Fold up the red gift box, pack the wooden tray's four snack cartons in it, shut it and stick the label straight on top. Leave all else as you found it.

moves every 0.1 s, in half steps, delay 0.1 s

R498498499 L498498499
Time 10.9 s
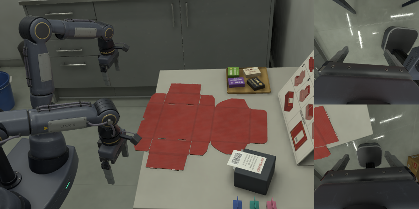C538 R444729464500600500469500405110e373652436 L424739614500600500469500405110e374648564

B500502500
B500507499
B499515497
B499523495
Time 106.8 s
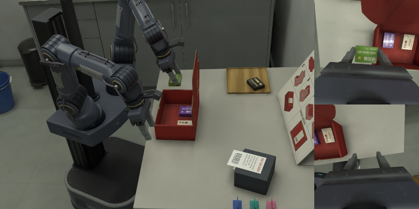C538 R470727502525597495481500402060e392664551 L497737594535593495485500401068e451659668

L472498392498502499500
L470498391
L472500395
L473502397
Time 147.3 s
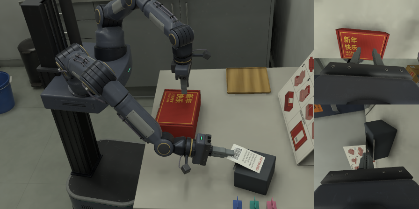C538 R539737480597520489481598510000e433668510 L504720552500600500480500402035e464649620

R495446504
R496466502
R496486502
hold
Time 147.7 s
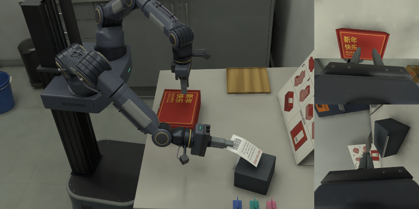C538 R538727480597520489481598510000e431660511 L504720552500600500480500402035e464649620

R499496502
R496496507
R482498526498498499500
R465498551498494499500
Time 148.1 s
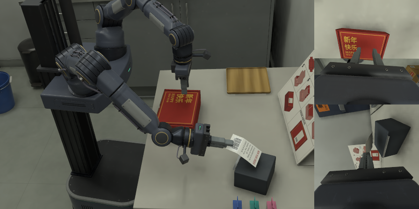C538 R538727480597520489481598510000e431660511 L504720552500600500480500402035e464649620

R453498570500492500500
R448496578500492500500
R447498580500492500500
R447498580500492500500
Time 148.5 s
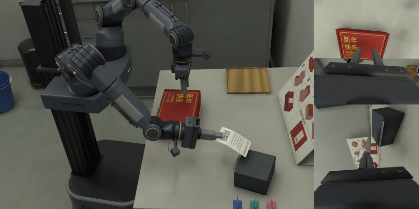C538 R529727493598520493481598509000e426653512 L504720552500600500480500402035e464649620

R446500582500492500500
R447498580500490500500
R448498578500490500500
R445498579501492498500
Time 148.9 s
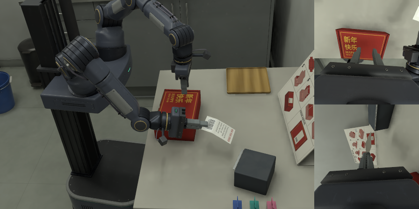C538 R519727509598520499480598507000e422648514 L504720552500600500480500402035e465649619

R444500581501492498500
R446500582500490500500
R447498580500490500500
R446498582500492500500e488496500
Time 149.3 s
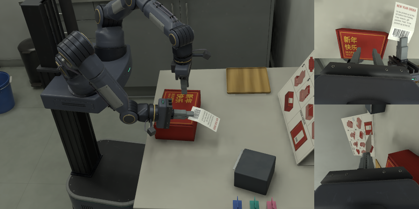C538 R508727524598520504480598507000e419644516 L504720552500600500480500402035e465649619

R447498580500492500500
R447498580500490500500
R447500580500490500500
R449502577500492500500
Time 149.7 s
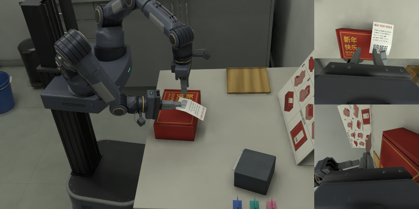C538 R497727541597520510479598506000e418643516 L504720552500600500480500402035e465649619

R458514561500494500500
R468524541 L498504503
R480536521 L499532502
R487538511500498500500 L499560502
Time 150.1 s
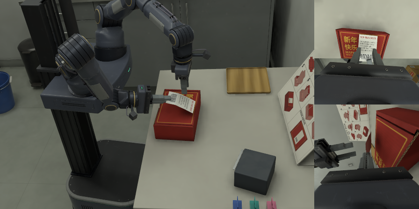C538 R488730553597520514479598505000e420647514 L504720552500600500480500402035e465649619

R490536505 L500572504
R488532504 L498564503
R485530505 L498536503
R486528503
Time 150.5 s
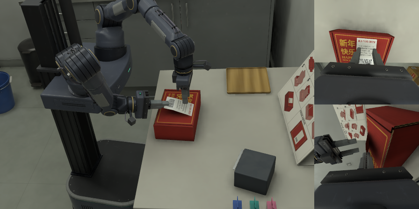C538 R486738554597520515479598505000e423657510 L504733553500600500480500402035e466653618

R491516504 L499498502
hold
hold
hold
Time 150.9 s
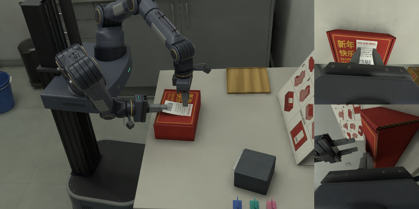C538 R484742554597520515479598505000e424662508 L504735552500600500480500402035e466653618

R501492503 L498520503
R502488501 L498540503
R502490501 L500546504
L501534503
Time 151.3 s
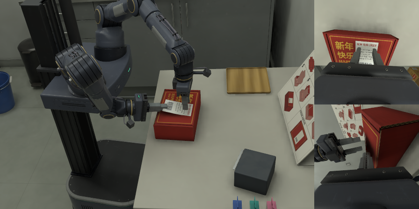C538 R484740554597520515479598505000e424660508 L503740553500600500480500402035e467655617

L499526502
R498498503498500499513 L499520502
L498514503
hold
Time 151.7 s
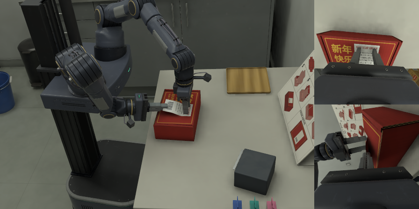C538 R485740554597520515479598504002e424660508 L504745552500600500480500402035e467657616

hold
R497498501
R487494499
R472492497e474494493
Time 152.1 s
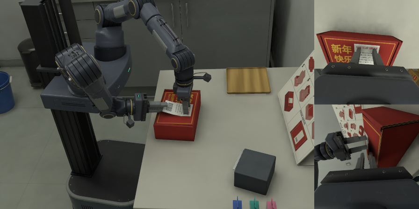C538 R484740554597520515479598504013e424660508 L504745552500600500480500402035e467657616

R466490491500498500500
R468490483500492500511 L496506502
R477488465501484498500 L488492504
R483486447501476498521 L477480507
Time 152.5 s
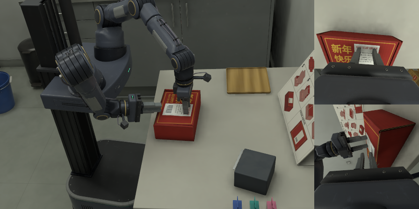C538 R478738551596520518479598504013e418657508 L504745552500600500480500402035e467657616

R484484434500470500500 L461480511
R483484431500466500531 L452492513
R482486429500464500500 L461514511
R485486432500466500510 L478526505
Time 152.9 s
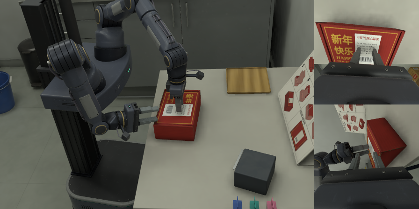C538 R475736537590519539479598499044e411647511 L496743554500600500480500402035e464651617

R486488445499474502500 L491520504
R489490461499480502500 L495506504
R494494480500488500500 L491494504
L482480506
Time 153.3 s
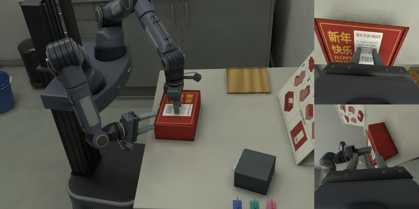C538 R472734526582520554479598495050e410646512 L495745554501600500480500402035e463651617

L470476508
L463484511
L463500511
L470512508
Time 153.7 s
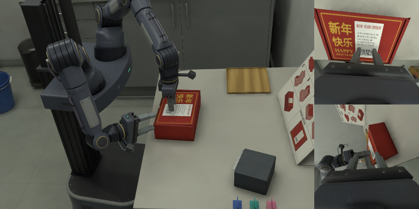C538 R472733526581520555479598495050e410647512 L489742556500600500480500402035e460647618

L480520506
L488522504
L495516504
hold
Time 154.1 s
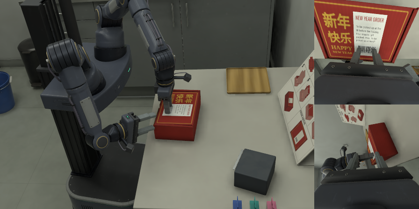C538 R472733526581520555479598495050e410647512 L485745556500600500480500402035e459646618

hold
L498484503
L498460508500500500505
L498444520
L495444539499500495516
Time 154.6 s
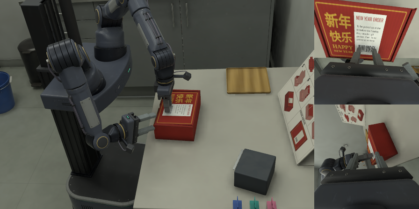C538 R472734526581520555479598495050e410647511 L485742557500600500480500402035e458644619

L494452564498500492500
L493454582499500490525
L493458594497500489500
L492460598498500487511
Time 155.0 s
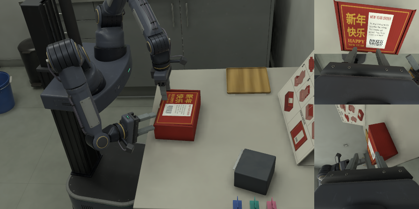C538 R472734526581520555479598495050e410647512 L484732568505600499480500402063e454632629

L491460600498500487500
L493462594499500490506
L494468580498500492500
L494476560500500493500
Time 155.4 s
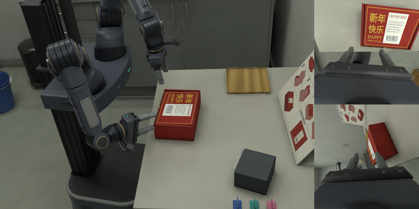C538 R472734526581520555479598495050e410647511 L483724587514599497479500402080e447619646

L497486536
hold
hold
hold
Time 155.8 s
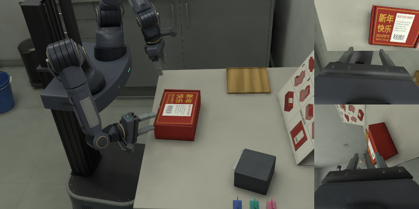C538 R472734526581520555479598495050e410647511 L482721595517599496479500402080e444615652

hold
hold
hold
hold
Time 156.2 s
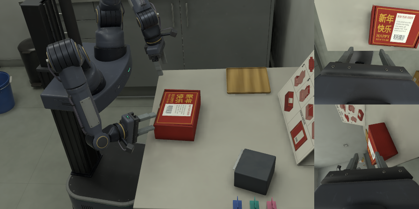C538 R472734526581520555479598495050e411647511 L482721595517599497479500402080e444615652

hold
hold
hold
hold
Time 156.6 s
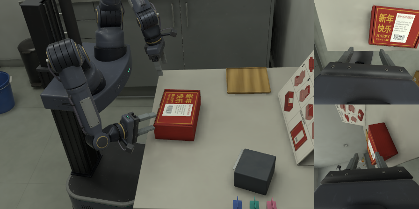C538 R472734526581520555479598495050e410647511 L482721595517599497479500402080e444615652

done
